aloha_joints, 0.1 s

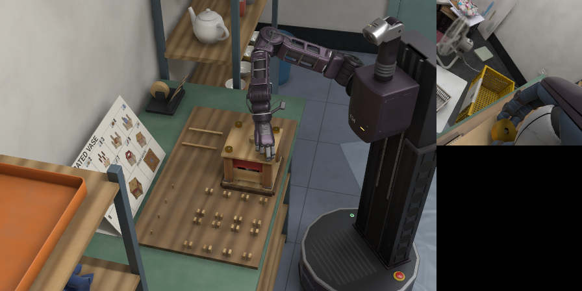R joints 115 34 -112 104 117 -43 -15, 469 -1 189, 0 -1 -100, 26 97 -1, 19, tips 13 23 104, 21 54 105, 6 55 105, -8 34 51, -18 33 46. Torso joints 615. Base. Camera 1089 1230 1468, -25 -70 -67, -93 37 -4
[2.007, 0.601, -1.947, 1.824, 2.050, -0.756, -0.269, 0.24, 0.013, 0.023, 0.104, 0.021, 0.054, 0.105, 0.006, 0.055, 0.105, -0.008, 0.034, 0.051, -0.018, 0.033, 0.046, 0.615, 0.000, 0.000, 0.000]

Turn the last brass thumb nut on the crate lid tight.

[2.236, 0.524, -2.213, 1.969, 1.773, -0.527, 0.387, 0.06, 0.014, 0.034, 0.101, 0.019, 0.046, 0.103, 0.005, 0.047, 0.102, -0.008, 0.034, 0.049, -0.017, 0.033, 0.045, 0.615, 0.000, 0.000, 0.000]
